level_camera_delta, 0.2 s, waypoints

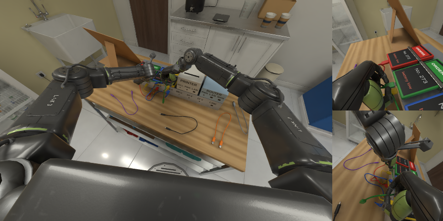R 3 463 480, -12 98 -14, -80 -1 60, 0, tips 18 38 106, 19 51 108, 7 46 62, -10 44 55, -22 42 50. L -146 520 582, 17 90 41, 94 -3 -34, 2, tips 16 -34 107, 18 -57 109, 7 -45 62, -10 -43 56, -22 -42 51. Base. Head 7 57. Camera 604, 0 84 55, 100 0 0

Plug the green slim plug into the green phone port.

R500500500500500500500t500510495i502491494m500500499r500500500l500500500 L502499503501500499498t504478487i505521483m500500501r500501500l500500500 B500500500
